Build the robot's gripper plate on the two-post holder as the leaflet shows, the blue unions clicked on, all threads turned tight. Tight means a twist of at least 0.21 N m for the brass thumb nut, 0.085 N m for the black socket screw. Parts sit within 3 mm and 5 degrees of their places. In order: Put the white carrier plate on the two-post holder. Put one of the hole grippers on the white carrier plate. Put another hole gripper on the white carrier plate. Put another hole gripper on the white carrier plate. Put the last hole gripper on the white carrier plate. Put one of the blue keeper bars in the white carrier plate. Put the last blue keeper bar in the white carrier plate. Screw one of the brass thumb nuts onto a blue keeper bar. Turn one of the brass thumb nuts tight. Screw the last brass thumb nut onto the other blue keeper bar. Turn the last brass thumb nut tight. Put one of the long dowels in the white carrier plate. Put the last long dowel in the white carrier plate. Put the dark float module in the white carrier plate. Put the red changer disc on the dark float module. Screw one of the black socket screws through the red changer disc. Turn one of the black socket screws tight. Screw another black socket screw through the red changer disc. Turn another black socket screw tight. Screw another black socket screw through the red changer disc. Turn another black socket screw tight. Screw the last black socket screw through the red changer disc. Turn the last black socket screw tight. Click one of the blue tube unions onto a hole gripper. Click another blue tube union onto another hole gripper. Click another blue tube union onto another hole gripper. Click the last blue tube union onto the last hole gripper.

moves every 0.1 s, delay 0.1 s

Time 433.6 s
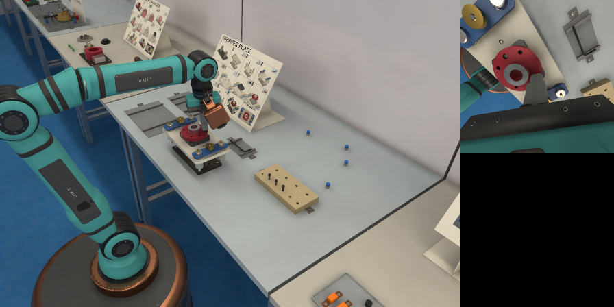C536 R477681530500600500590500544000

R499499500500421500500
R499499499500421500500
R499499499500421500500
R499499500501421500500
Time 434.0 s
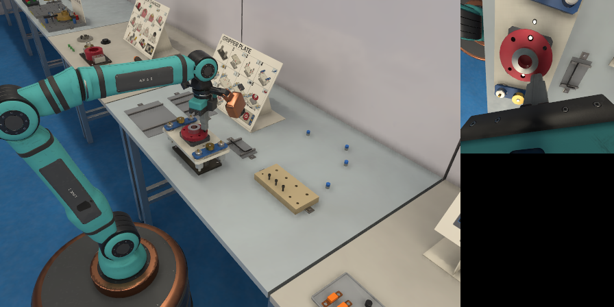C536 R477681531500600499528501596000

R499499500501421500500
R499499500501421500500
R499499499500421500500
R499499499500421500500
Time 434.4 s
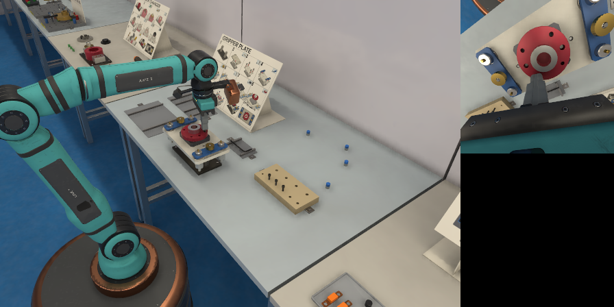C536 R477681531500600500448500585000

R499499499500422500500
R499499500500422500500
R499499500500422500500
R499499500500421500500
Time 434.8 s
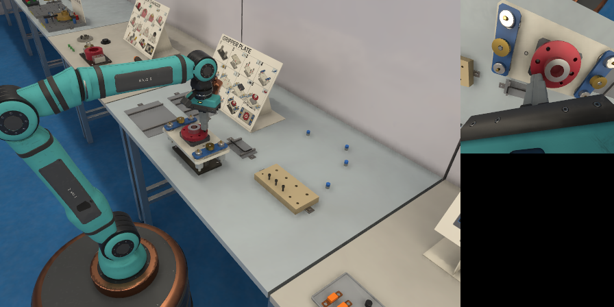C536 R477681531500600500402501519000

R499499499500421501500
R499499499500421501500
R500499499500421501500
R499499500500421500500
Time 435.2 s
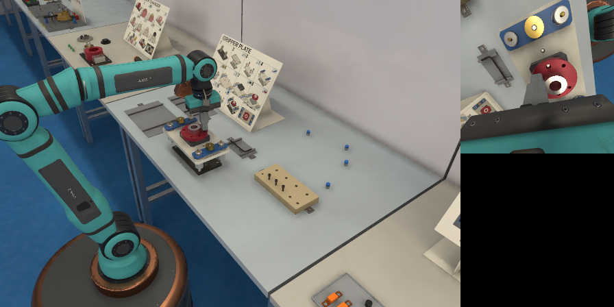C536 R477681531500600500414500449000

R499499500500421500500
R499499500500421500500
R499500500500425500500
R499503500499444500500
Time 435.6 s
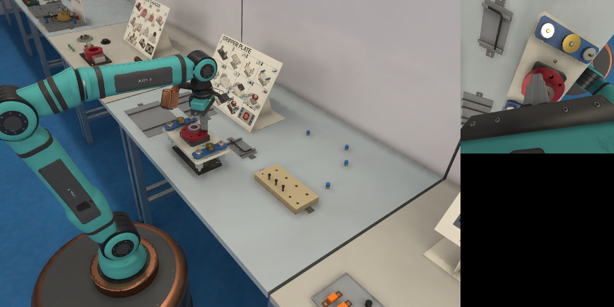C536 R477681531500600500491500400000

R499505499499471500500
R499505499499509500500
R499503499500541500500
R499503500500563500500
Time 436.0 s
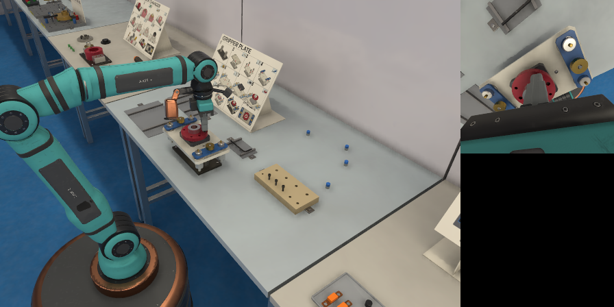C536 R477682531500600500519500402000

R499503500500574500500
R499503500500578500500
R499503500500580500500
R499503500500580500500
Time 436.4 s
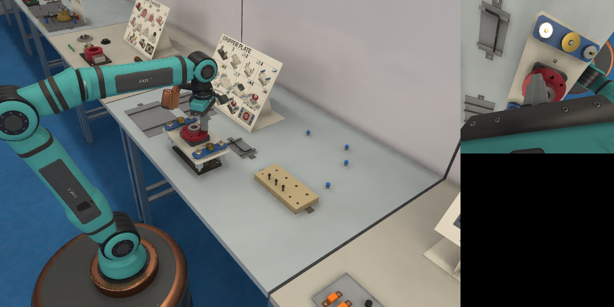C536 R477682531500600500448500415000

R499503500501580500500
R499503500501580500500
R499503500501580499500
R499503500500580500500
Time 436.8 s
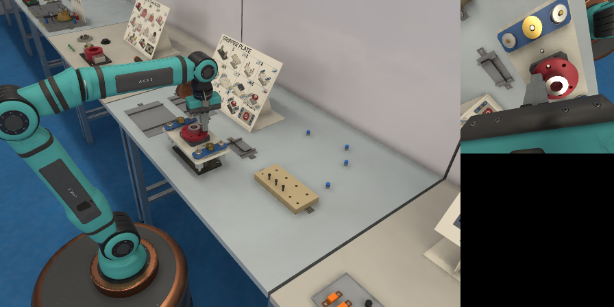C536 R477682531500600500404500471000

R499503500500580500500
R499503500500580500500
R499503500500580499500
R499503500500580499500
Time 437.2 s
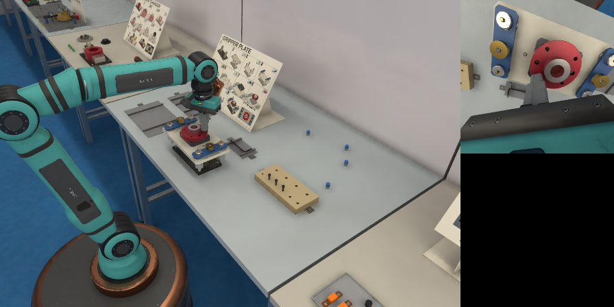C536 R477682530499600500420500560000

R499503500500580499500
R500503500500581500500
R500503500500581500500
R500503500500580500500
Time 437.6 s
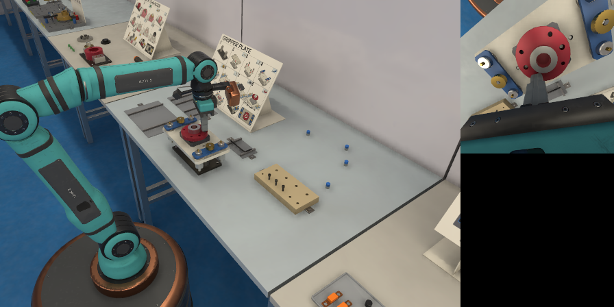C536 R477682530500600500491500600000

R500503500500580500500
R500503500499580500500
R500503500499580500500
R500503500499580500500
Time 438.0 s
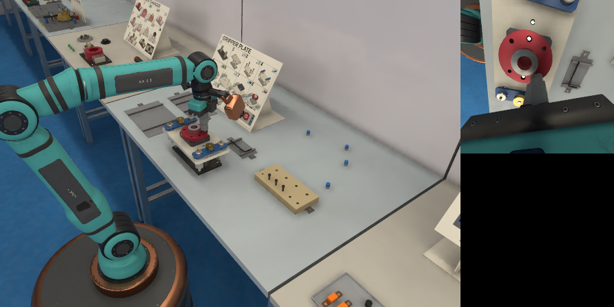C536 R477682531500600500568500574000

R500503500500580500500
R500503500500580500500
R500503500500580500500
R500503500500580500500
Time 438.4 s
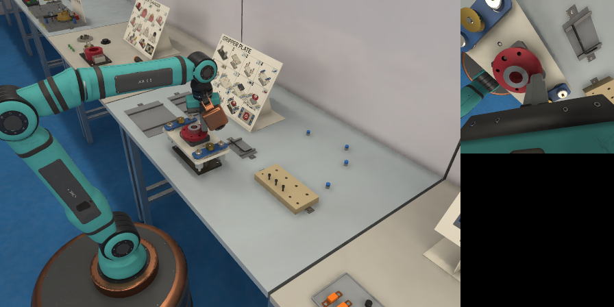C536 R477682531500600500600500499000

R500503500500576500500
R500503500500557500500
hold
R499503500500516501500
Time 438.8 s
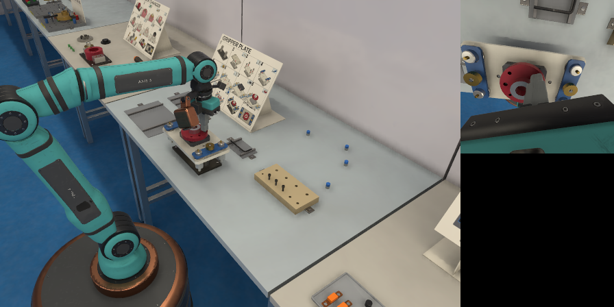C536 R477682531501600500574500433000

hold
hold
R499503500500501500500
hold
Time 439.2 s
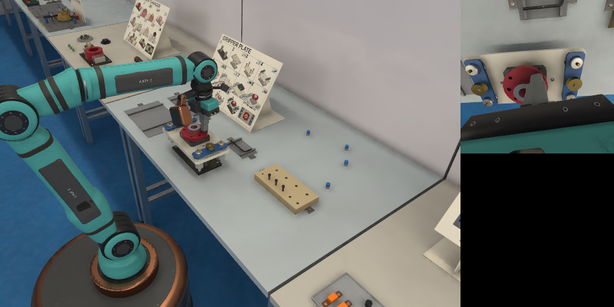C536 R477682531500600500568500427000

hold
R499500500
R499497500500497500500
R499496500500478500500
R499496500500455500500
R499497499500436500500
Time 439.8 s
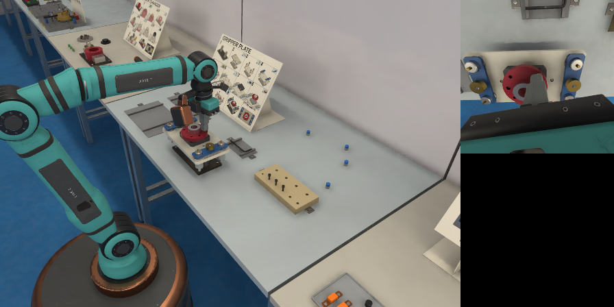C536 R477682531500600500580500440000

R499498499500426500500
R499499499500423500500
R499499500500422500500
R499499500500421499500
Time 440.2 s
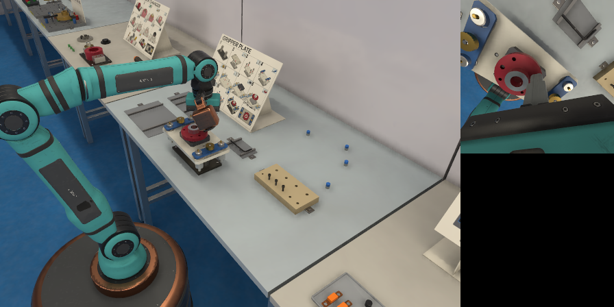C536 R477681531500600500600500504000

R499499500500421499500
R499499499500421499500
R499499499500421500500
R499499499500421500500
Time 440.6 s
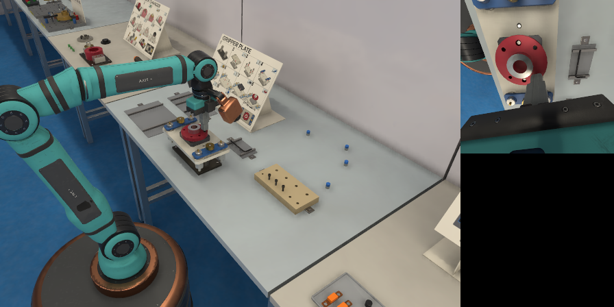C536 R477681531500600500565500576000

R499499499500421500500
R499499500501421500500
R499499500501421500500
R499499500501421500500
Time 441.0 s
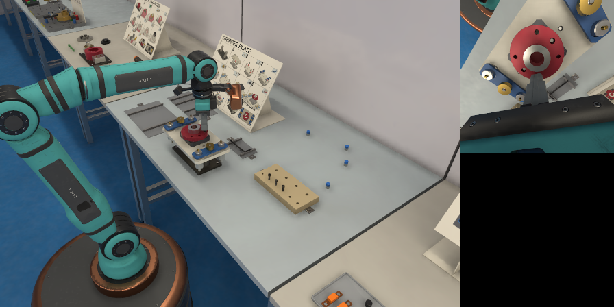C536 R477681531500600500487500599000

R499499499500421500500
R499499499500422500500
R499499499500422500500
R500499500500421500500
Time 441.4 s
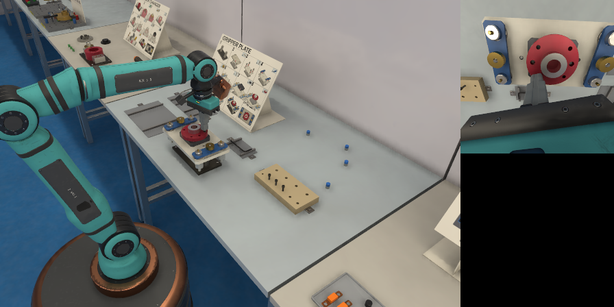C536 R477681531500600500412500548000

R500499500500421500500
R500499500500421500500
R499499499500421501500
R499499499500421501500
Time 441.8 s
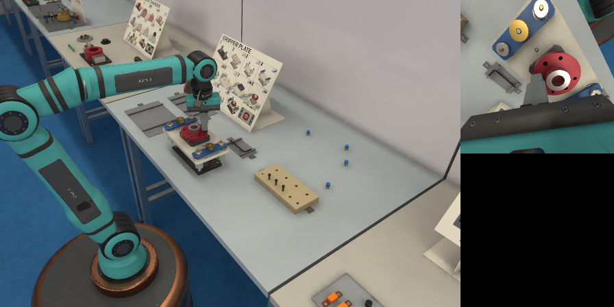C536 R477681531501600500405501467000

R499499499500421501500
R499499500500421500500
R499499500500421500500
R499499500500422500500
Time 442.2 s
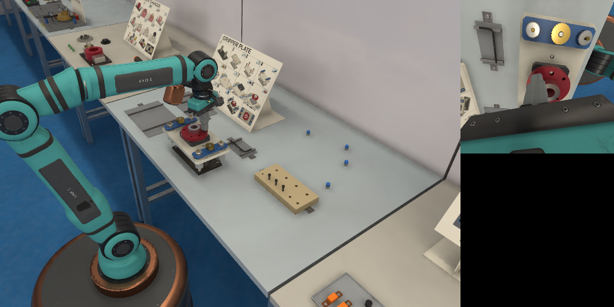C536 R477681531500600500461500408000

R499500500499425500500
R499502500499445500500
R499505499500471500500
R499505499500509500500
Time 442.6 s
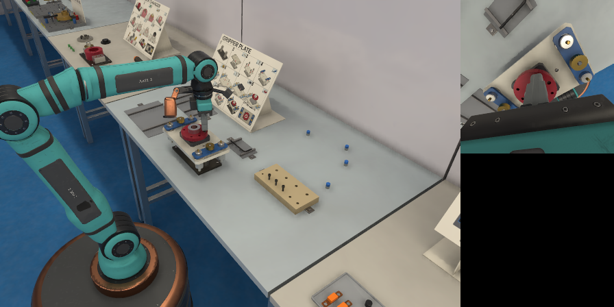C536 R477682531500600500524500403000

R499503499500541500500
R499503499500563500500
R499503499500574500500
R499503500500578500500
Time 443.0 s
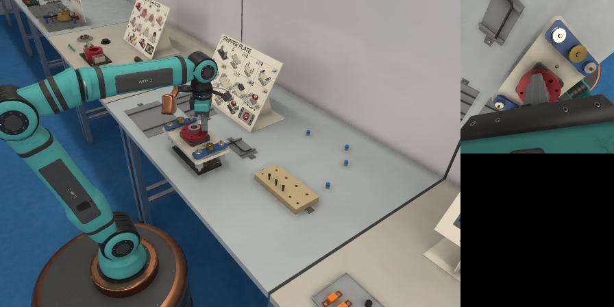C536 R477682531500600500476500403000

R499503500500580500500
R499503500500580500500
R499503500500580500500
R499503500500580500500
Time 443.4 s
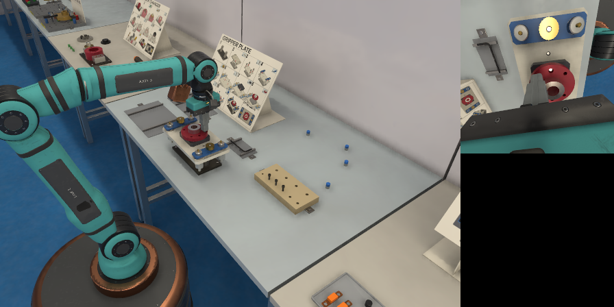C536 R477682531500600500412500452000

R499503500501580500500
R499503500501580500500
R499503500500580499500
R499503500500580500500
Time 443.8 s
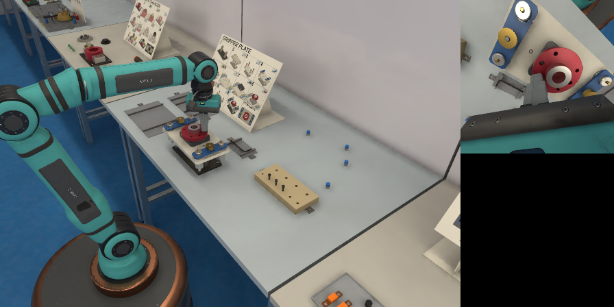C536 R477682530500600500406500533000

R499503500500580500500
R499503500500580499500
R499503500500580499500
R499503500500580499500
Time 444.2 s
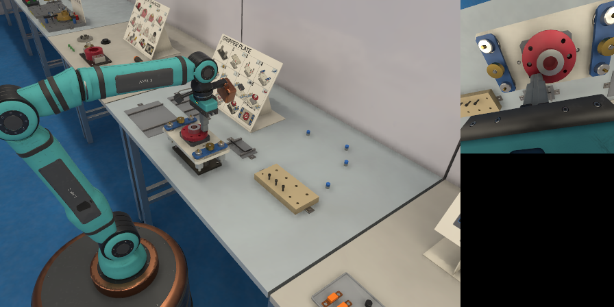C536 R477682530500600500461500592000

R500504500500580500500
R500504500500580500500
R500504500500580500500
R500504500499580500500
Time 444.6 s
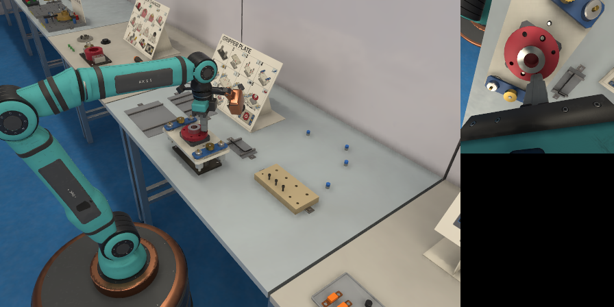C536 R477682530500600501542500591000

R500504500499580500500
R500504500499580500500
R500504500500580500500
R500504500500580500500
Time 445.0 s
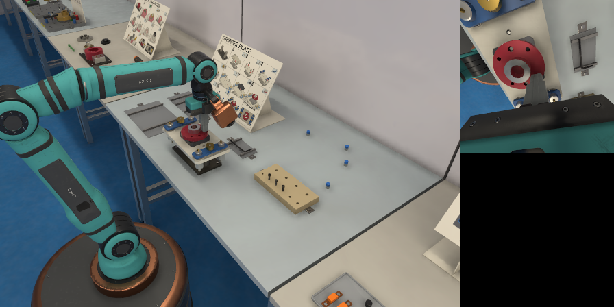C536 R477682531500600500595500530000

R500504500500580500500
R500504500500580500500
R500504500500577500500
R500504499500557501500
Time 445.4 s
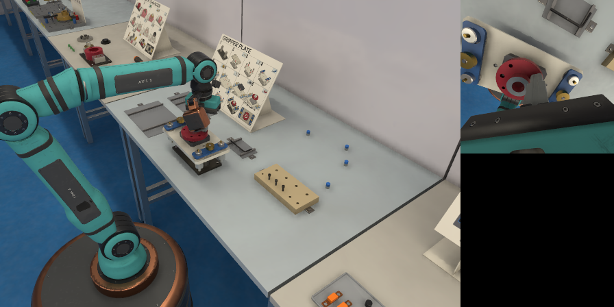C536 R477682531501600500587499450000

R500504499500535501500
hold
hold
hold
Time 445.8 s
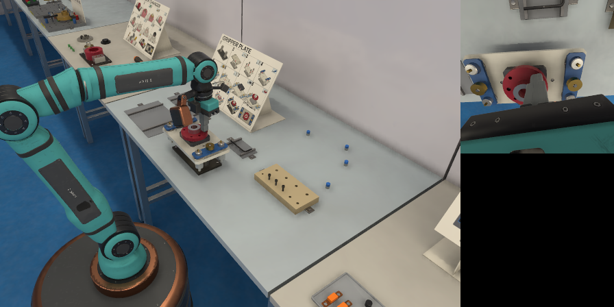C536 R477682531500600500569500427000

hold
R499500499
R499497499500497500500
R499496499500477500500
R499496500500455499500
R499496500500436499500
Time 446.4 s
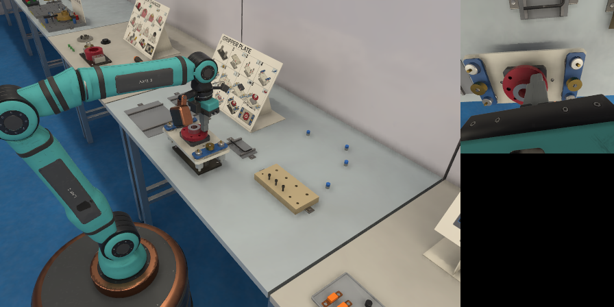C536 R477682530500600500575501434000

R499498500500427499500
R499498499500423500500
R499499499500421500500
R499499500500421500500
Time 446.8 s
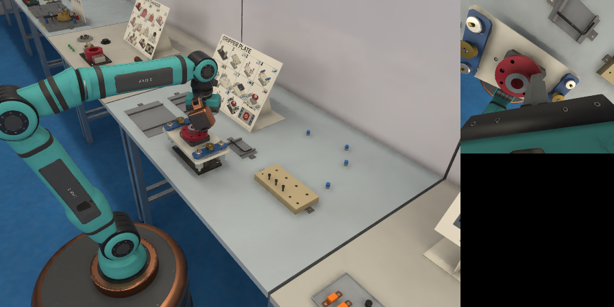C536 R477681531500600500600500503000

R499499500500421499500
R499499500500421499500
R499499499500421499500
R499499499500421500500
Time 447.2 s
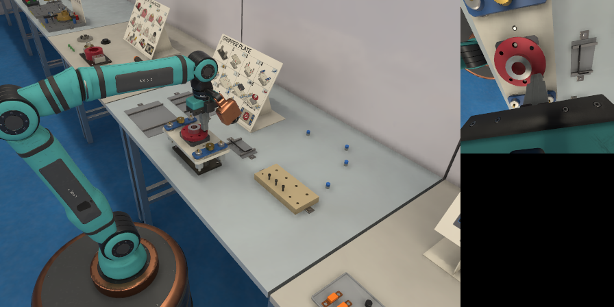C536 R477681531500600500564500576000

R499499499500421500500
R499499500500421500500
R499499500501422500500
R499499500501422500500
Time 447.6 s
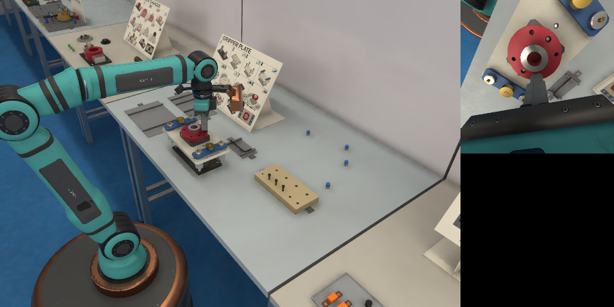C536 R477681531500600499487501599000

R499499499501422500500
R499499499500421500500
R499499499500421500500
R499499500500421500500
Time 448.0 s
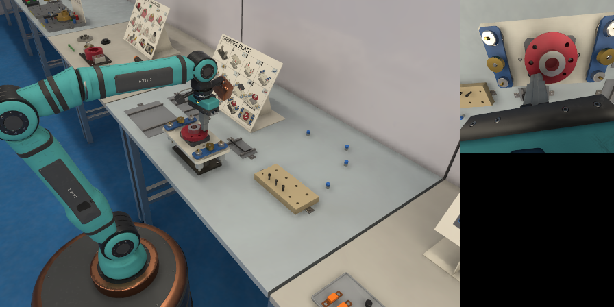C536 R477681531500600500418500557000

R500499500500421500500
R500499500500421500500
R500499499500421500500
R499499499500421501500
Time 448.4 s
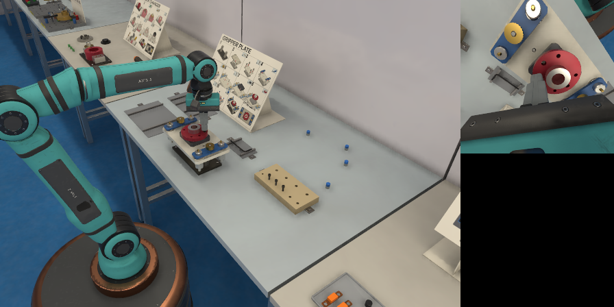C536 R477681531501600500403501477000

R499499499500421501500
R499499500500421500500
R499499500500422500500
R499499500500422500500
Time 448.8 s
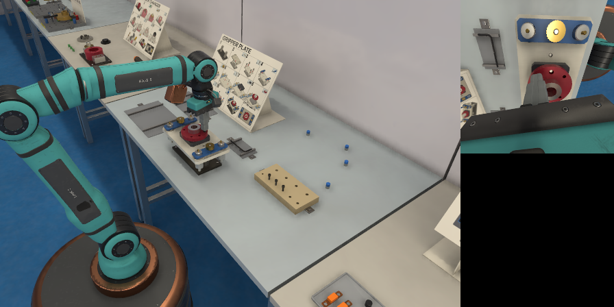C536 R477681531500600500451500413000

R499500500499425500500
R499503500499444500500
R499505499499470500500
R499505499500509500500
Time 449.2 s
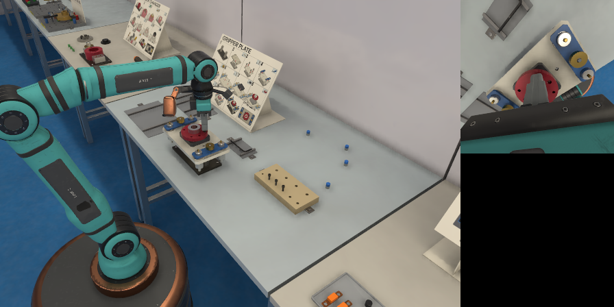C536 R477682531500600500522500402000

R499503499500541500500
R499503500500564500500
R499503500500574500500
R499503500500578500500
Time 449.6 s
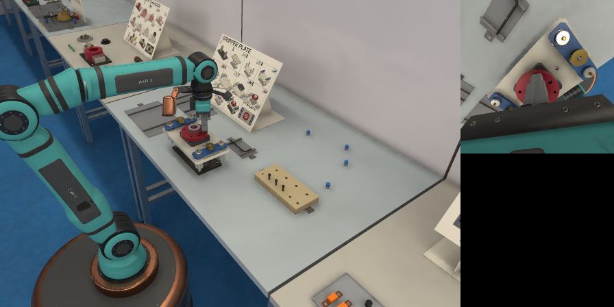C536 R477682531500600500485500401000

R499503500500580500500
R499503500500580500500
R499503500500580500500
R499503500501580500500
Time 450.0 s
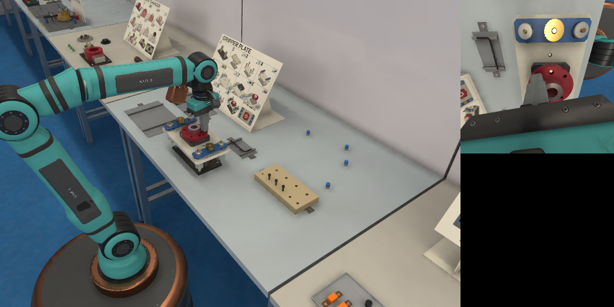C536 R477682530500600499417500444000

R499503500501580499500
R499503500501580499500
R499503500500580500500
R499503500500580500500
